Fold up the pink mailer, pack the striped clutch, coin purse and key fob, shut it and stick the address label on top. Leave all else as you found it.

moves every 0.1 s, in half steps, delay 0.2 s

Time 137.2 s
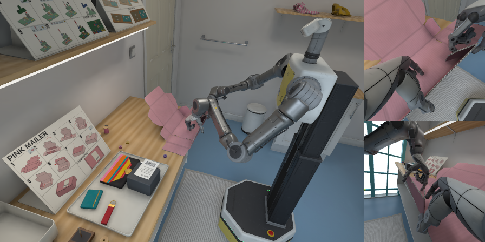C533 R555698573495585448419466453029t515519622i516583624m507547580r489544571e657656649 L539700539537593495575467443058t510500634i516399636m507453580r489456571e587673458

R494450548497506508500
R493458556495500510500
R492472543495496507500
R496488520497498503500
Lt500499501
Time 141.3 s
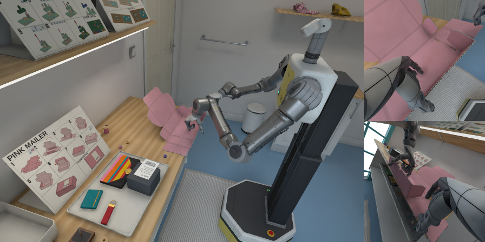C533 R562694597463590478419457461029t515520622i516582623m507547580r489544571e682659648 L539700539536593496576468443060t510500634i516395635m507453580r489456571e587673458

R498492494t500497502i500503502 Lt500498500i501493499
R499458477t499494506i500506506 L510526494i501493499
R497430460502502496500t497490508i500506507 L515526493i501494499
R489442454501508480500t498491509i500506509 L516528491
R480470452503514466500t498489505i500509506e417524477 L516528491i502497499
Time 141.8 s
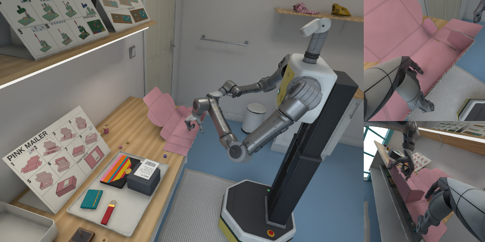C533 R562688594463590478419457461036t513515627i516587628m507547580r489544571e681659648 L539700539536593496576468443059t511499634i516395635m507453580r489456571e587673458

R475486450503518458500t498491502i500511503 L516528491i502500500
R475488450503520455500t499495500i500508501 L518526493t500501500i502503501
R477488451503522455500t500499500 Li503506502
R477490451503522455500t500499500 Li503509503
R477492451503520455500 Li503511503
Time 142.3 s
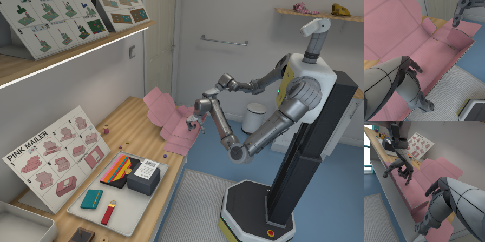C533 R558682581493598483404489474056t511502633i516601635m507547580r489544571e659663642 L541700538536593496576469443062t511499634i515388633m507453580r489456571e588674457

R476492454503520455500 Li503513503
R476492454503520455500 Li503515504
R479492457503518458500 L513526494i503517504
R488494474502510475500 Li504519504
Li504521503
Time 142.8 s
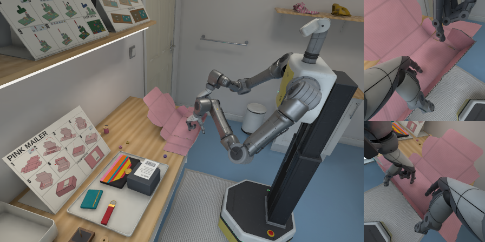C533 R553680568531593482405531494057t511501633i516601635m507547580r489544571e628660631 L541700538535593496576469443062t510499634i515389633m507453580r489456571e588674456

Li503522503
Li503524503
L515526495i502523503
Li502524502
R502500499 Li502524502
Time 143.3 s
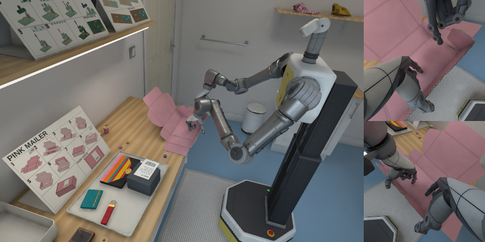C533 R552679566538591482407537496057t511501633i516601635m507547580r489544571e622658627 L540700538535593496576469443061t510500634i517393634m507453580r489456571e589674456

R503498500 Li501523502
L513524494492502488500
L510520494i500506501
Li499499500
Lt500498501i499494500
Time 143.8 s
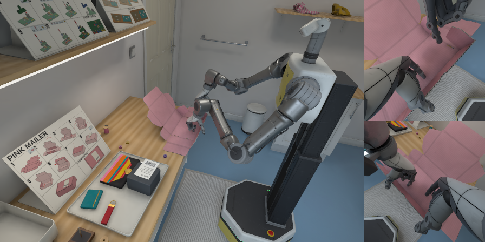C533 R552679567537591482407537496057t511501633i516601635m507547580r489544571e622658627 L541701538537593495575467443049t510500634i518416637m507453580r489456571e588674457

Li498491500
Li498488500
R500500497 L508514493i498486499
L510506494t499503500i498479499
L512498492t499507500i499475498
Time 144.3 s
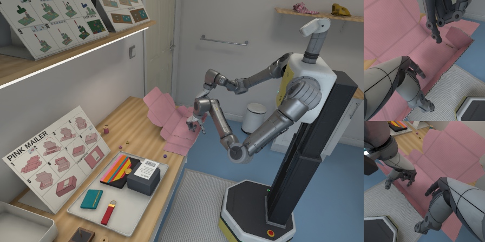C533 R552679567537591482407537496057t511501633i516601635m507547580r489544571e622658627 L542701538538592494574466443050t510499634i517413636m507453580r489456571e588674457

L512490492t498510499i499469494
L515488493t499507498i500471491
L519486489i500487495
L527488482i501501500
L535494483t500501500i500506502
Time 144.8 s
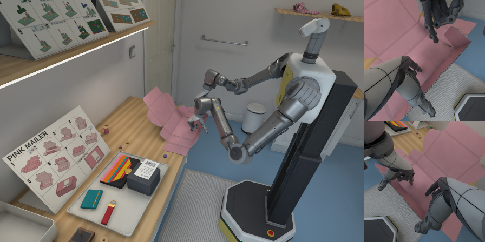C533 R552679566538591482407538496057t511501633i516601635m507547580r489544571e622658627 L545698536540591493574463443075t509509633i516383632m507453580r489456571e588674456

L536500487
L528502492
L519502494i500497499
L516500494i500496499
L515500495i500496499
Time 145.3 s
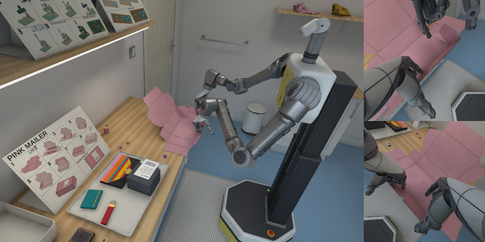C533 R552679566537591482407537496057t511501633i516601635m507547580r489544571e622658627 L552697533540591493574463443072t509510633i516392635m507453580r489456571e593677453

Li500496499
L494498502
L474494509
L458492515i500501500
L451498516
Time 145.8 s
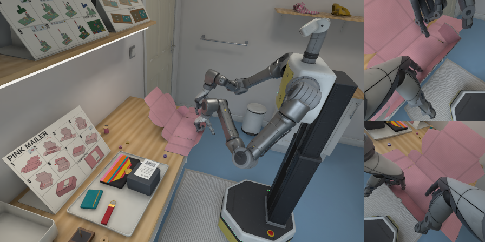C533 R552679566537591482407537496057t511501633i516601635m507547580r489544571e622658627 L553697533541591493573463443074t509510633i516386634m507453580r489456571e594677452

L461504513
L478508505
L494512500
L502516499
L502512499
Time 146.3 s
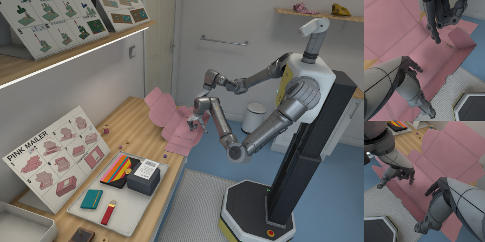C533 R552679566537591482407537496057t511501633i516601635m507547580r489544571e622658627 L543698536541591492573462443074t509510633i516387634m507453580r489456571e587673457

Li500499500
L503510497
hold
Li500498499
Li500497499
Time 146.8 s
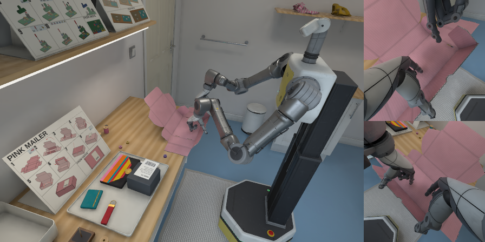C533 R552679566537591482407537496057t511501633i516601635m507547580r489544571e622658627 L543699536539592494574464443073t509510633i516390635m507453580r489456571e588674456

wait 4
Li500498499
hold
Li500499499
Li501500500
Li500502501
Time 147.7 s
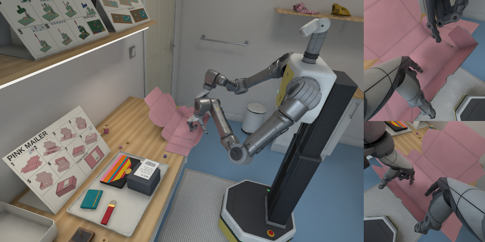C533 R552679566537591482407537496057t511501633i516601635m507547580r489544571e622658627 L543699536539592494574465443073t509510633i516389634m507453580r489456571e588674456

Li500503501
Li500505501
Li500505501
Lt500499500i500506502
R507498499 Lt500498500i500508502
R519498494 Lt500497500i500509502
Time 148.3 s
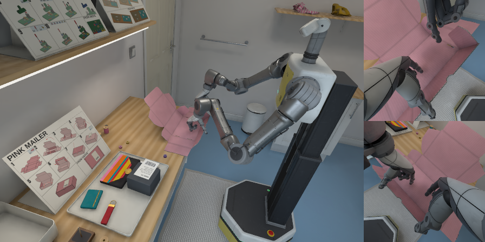C533 R552679566537591482407537496057t511501633i516601635m507547580r489544571e622658627 L542699536539592494574465443073t509511633i517390634m507453580r489456571e588674456

R523502493500498500500 Lt500497500i500509502
R519508492 Lt500496500i500510502
R512514490 Lt500497501
R505522488 Li500510502
R499526490
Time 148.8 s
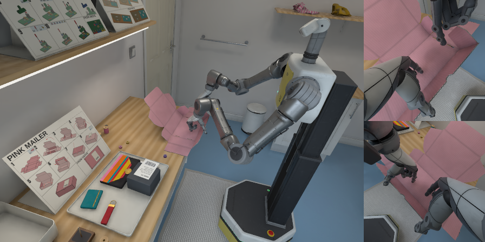C533 R556680565537591482407537496057t511501633i516601635m507547580r489544571e624660627 L542699536539592494574465443069t509508633i516392635m507453580r489456571e588674456

R497526490
R498526489
R498526489
R499526490
R499526490
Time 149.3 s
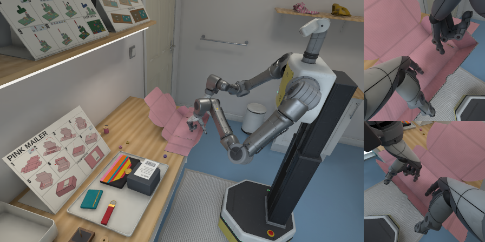C533 R556687563538591482407538495057t511501633i516601635m507547580r489544571e626662625 L542699536539592494574465443068t509508633i517395636m507453580r489456571e588674456

R501530492
R500534494
R494530500
R481518506
R471506509
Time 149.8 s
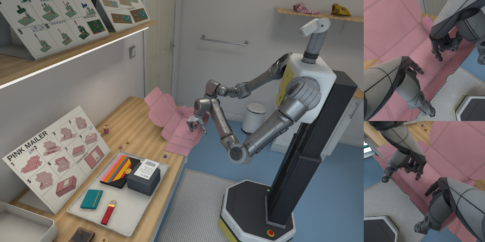C533 R555695560538591482407538495057t511501633i516601635m507547580r489544571e628665623 L542699536539592494574465443067t509508633i517395636m507453580r489456571e588674456

R467502507
R467502507
R467504510 Lt500502500
R474508509t500502501 Lt499503500
R487516506 Lt500503499
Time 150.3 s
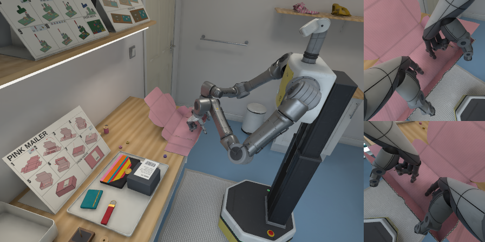C533 R548698562538591482408538495059t510499633i516601635m507547580r489544571e624663621 L542699536539592494574465443066t509506633i517396636m507453580r489456571e588674456

R498520501
R503524500t501504501 Lt500501500
R506528500i500504500 Li501506501
Rt501504501i500507500
Rt501505500i500508499
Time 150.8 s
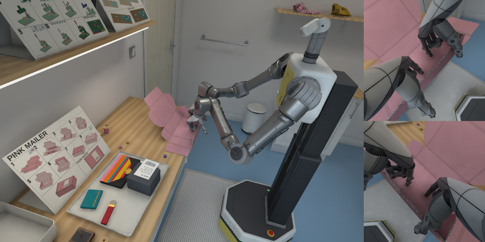C533 R543700564536592482407535495057t510499634i516596636m507547580r489544571e622663621 L543699536539592494574465443069t509510633i516396636m507453580r489456571e588674456

Rt501506501i500509499
Ri500511499 Li500505501
R508526501i500512499
Rt501506501i500513498
Ri500514497
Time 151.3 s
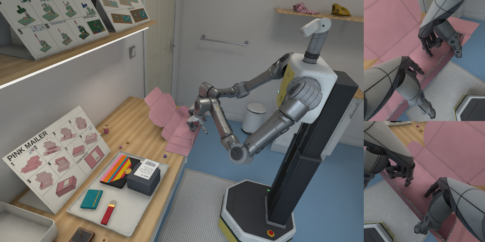C533 R543700564534592482406533496056t510499634i516596636m507547580r489544571e623663621 L543699536539592494574465443069t509510633i517397636m507453580r489456571e588674456

Ri500515497 L504496499
Ri500516497 L506478498
Ri500517497 L506444495i500496500
Ri500518497 L507412486i499489498e456466485
Rt501506500 L496402471i499489497e430438452
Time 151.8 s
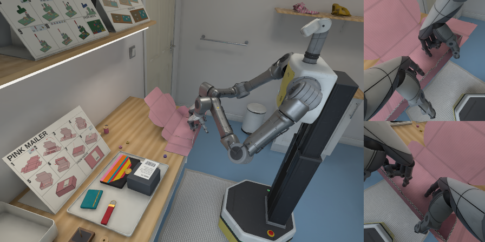C533 R543700564534593482406533496055t510500634i516596635m507547580r489544571e623663621 L544696536540591493574463443067t509510633i517401637m507452580r489456571e587674456

Ri500519497 L475406456i500493498e417416431
Ri500520496 L472432461e438430443
Rt500502500 L486470481e472464474
Ri500522496
Ri500523496 L498498501
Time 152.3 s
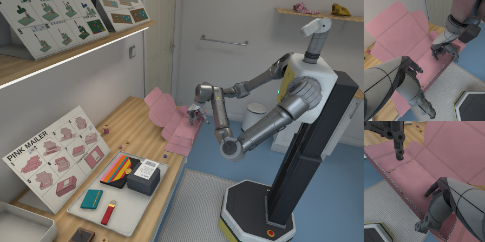C533 R544700564533593483406533496053t511503634i516597636m507547580r489544571e624663621 L541674527540591493574463444073t509510633i517389635m507453580r489456571e572659445

Rt500501501i500524495
R504528502i501525493
Rt500504501i500520495 L497502500
Rt500509500i500508498m500500499r500500499 L494504500
Rt501516500i501499500m500500496r500500497 L493506501
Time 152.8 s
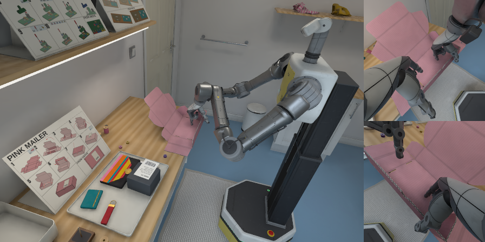C533 R544700564533593482406533496053t511502634i516596638m507547580r489544571e624663621 L541674527541591493574463443073t509510633i517388634m507453580r489456571e571657444

Rt501523499i501490501
Rt501520500i501492501m500500497r500500497
Rt500515500i500497500m500500497r500500497
Rt500508501i500502500m500500497r500500497 Lt500498501
Rt500505501i500505499m500500497r500500497 L485504495510508505500t501494501i500504501
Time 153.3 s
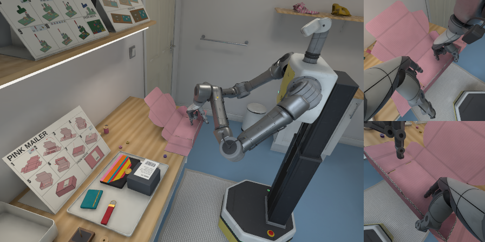C533 R543700564532593482405532496047t512507634i516595638m507547576r489544568e624663621 L540674527541591493574463443073t509510633i517388634m507453580r489456571e571658444

Rt500503501i500507499m500500497r500501497 L464512486522518513500t502491501i500507501
Rt500503500i500509498 L452518481528524518500t502490500i500509500
Rt500510500i500505499m500500501r500501500 L448520479533526519500i499509500
Rt501517500i501498500m500501500 L446520480534526521500i500510499
Rt501520500i501494500m500501499r500501499 L446520480534526521500t501498499i500510496
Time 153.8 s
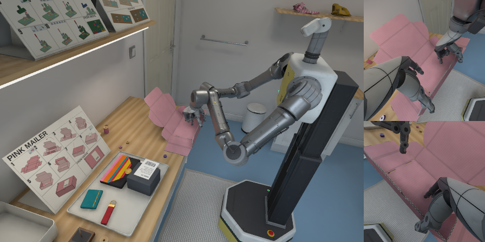C533 R543700564533593483406533496051t511503633i516593639m507547571r489545563e624663621 L532677525531595502567480429057t510499636i517398635m507453580r489456571e575659438

Rt501516501i501498500m500500497r500501498 L447520482533526519500t501495499i500510492
Rt500513501i500501500m500500497r500501497 L447522482533526519500t502491496i500510490
Rt500510501i500503499 L453518479529512512500t503490493i500504495
Rt500510501i500504499 L466512476521488503500t502490490i500504496
Rt500509501i500505499m500501499 L473506475515472495500t501494495i500502499
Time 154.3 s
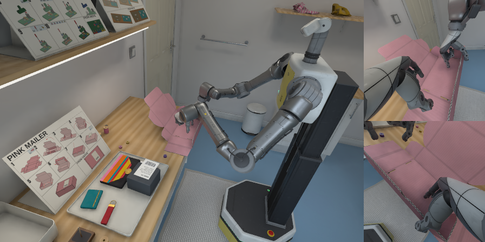C533 R543700564533593483405532496048t511506633i516592639m507548569r489546561e624663621 L518682521518595525548514414039t512490631i516415626m507453580r489456571e580660428

Rt500509501i500506499 L476506476513468491500t500495502i501508497m500500499r500500499
Rt500512500i500503499 L478506477513468491500t499502502i500501500m500501500r499500500
Rt501516500i501499499 L478508477512468492500t501499497i500499500r500500501
Rt501517500i501498500 L478508477512468492500t500497498i500502500r500500499
Rt500513501i500501500 L476506478512468492500t500491498i501509497m500500497r500500497
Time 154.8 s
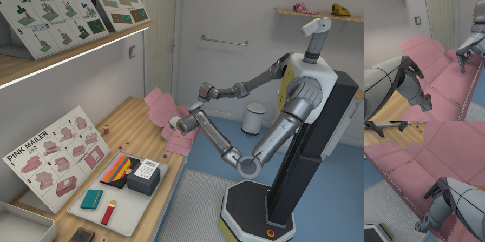C533 R543700564533593483406533496049t511505633i516592639m507549568r489546561e624663621 L510684514514589543569522431030t514483627i517420623m507453580r489456571e588665426

Rt500511501i500503499 L476508478512468492500t500499498i499498500m500499500r500501500
Rt500509501i500504499 L475512480511470491500i499495501r500500501
Rt500509501i500505499 L461532489505482485500m500500502r500500502
Rt500509501 L444560503500498476500e451486535
Rt500508501i500505499 L434576509498506470500
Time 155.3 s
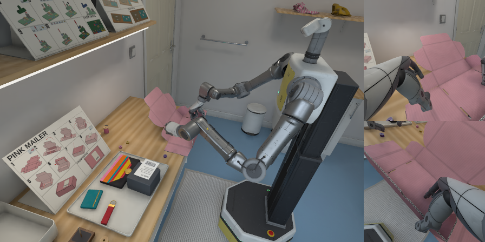C533 R543700564533593483406533496049t511505634i516593639m507549568r489546561e624663621 L503686508508583555587521456027t515479622i517419623m507453580r489457571e596671428

Rt500511500i500503499 L433580511495508467500
Rt501517500i501499500 L461560523496506477500
Rt501520500i501496500 L505532543
Rt501518501i501499500 L534504539500506500500
Rt500514501i500501500 L540482513504516505500
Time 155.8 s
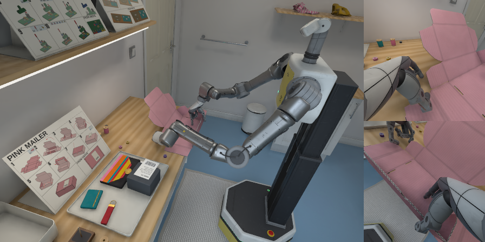C533 R543700563533593483405532496050t511504633i516591639m507549568r489546561e624663621 L491704513531578554587499452028t515480622i516419624m507453580r489457571e579663440

Rt500511500i500503499 L538472499508524506500
Rt500509500i500504499 L539472496512530505500
Rt500508501i500505499 L538478501515532505500
Rt500508501i500506499 L538482510514532507500
Rt500508501i500507499 L531486521509530511500
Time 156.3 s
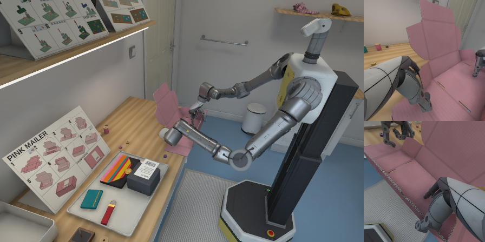C533 R543700563533593483406533496048t511506633i516591639m507549568r489546561e624663621 L502699515537577552577506436028t515480622i516418624m507453580r489457571e581665437

Rt500509501i500508499 L519490531507528515500
Rt500509501m500499501 L508496543502518517500
Rt500508501 L502500551494504521500
Rt500511501i500505499r500500501 L499506554491494523500
Rt501516500i501499499 L495510552490490522500i500499500
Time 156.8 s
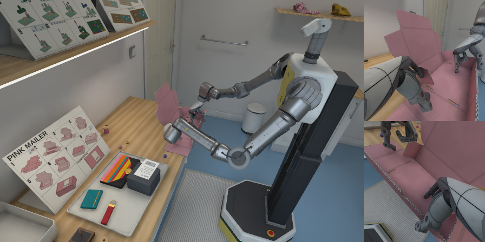C533 R543700563533593483406533496050t511504634i516592639m507548568r489546561e624663621 L508697523538579548559519422028t515480622i517419623m507453580r489457571e580664439

Rt501518500i501497500r499500500 L492514552484488519500
Rt501517500m500501499 L489518549478484514500i500498500
Rt500513500i500500499r500500499 L487522546474480509500
Rt500511500i500503499 L486526541472478508500
Rt500509501i500504499 L488520529478484505500
